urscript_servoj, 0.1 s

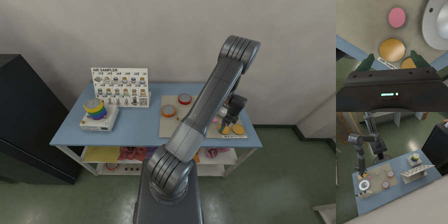R joints 38 62 81 0 36 -83, 442 -379 814, 0 0 -100, 71 -71 0, 105. Torso joints 533. Base. Head 1 49. Camera -90 -1 1571, 65 1 -76, 2 -100 0
servoj([0.6606, 1.0883, 1.4138, 0.0057, 0.6357, -1.4534])
rq_move(12)
set_torso([0.533])
set_base([0.000, 0.000, 0.0000])
set_head([0.0179, 0.8593])

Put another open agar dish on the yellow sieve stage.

servoj([0.6606, 1.1096, 1.4085, 0.0062, 0.6201, -1.4537])
rq_move(13)
set_base([0.000, 0.000, 0.0001])
set_head([0.0159, 0.8593])
